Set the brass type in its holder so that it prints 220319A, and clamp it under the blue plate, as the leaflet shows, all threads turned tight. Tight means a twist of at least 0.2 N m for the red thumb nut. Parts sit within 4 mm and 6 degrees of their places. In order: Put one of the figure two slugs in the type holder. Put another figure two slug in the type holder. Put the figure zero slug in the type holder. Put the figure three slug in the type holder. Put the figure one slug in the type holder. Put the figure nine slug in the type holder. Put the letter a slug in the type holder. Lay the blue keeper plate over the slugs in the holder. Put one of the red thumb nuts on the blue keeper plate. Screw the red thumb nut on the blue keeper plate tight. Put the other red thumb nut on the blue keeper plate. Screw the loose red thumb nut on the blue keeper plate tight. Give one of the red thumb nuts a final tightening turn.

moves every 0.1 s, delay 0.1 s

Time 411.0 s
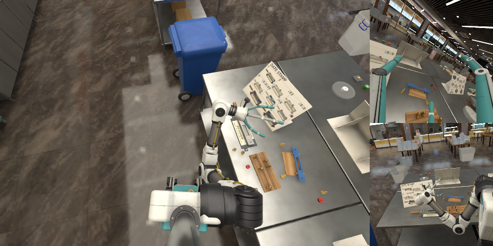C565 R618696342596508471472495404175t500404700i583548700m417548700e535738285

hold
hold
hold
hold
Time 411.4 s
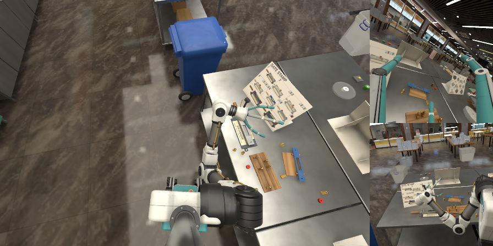C565 R618697342596508471472495404175t500404700i583548700m417548700e534738285

hold
R499498498
R501495498500500498500
R503492497499501496500
R505488496498501494500e516503499
R506484494497502492500e522504498
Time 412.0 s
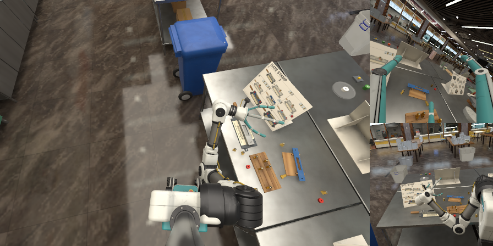C565 R618696342596507471472495404175t500404700i583548700m417548700e534739285

R508480493497502490500e528505497
R509476492496502488500e532506497
R510472491496503486500e537506496
R510468490495503484500e542505494
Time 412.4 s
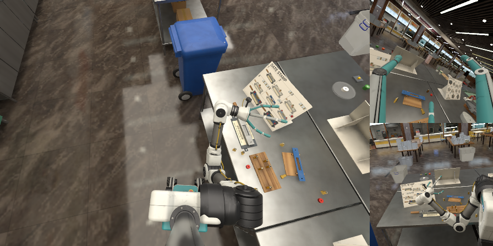C565 R621690341595496469469495405175t500404700i583548700m417548700e542740284

R509464489495504481500e548503493
R507461488494504479500e552502491
R505459488493505477500e557500489
R502457488493505476500e561497487
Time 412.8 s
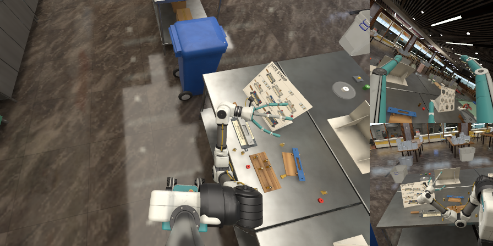C565 R624678338591477467465496406175t500404700i583548700m417548700e555741282

R499456488492505475500e564494486
R495455488492506473500e567490484
R491456488492506472500e569486482
R486457489492506470500e571481480
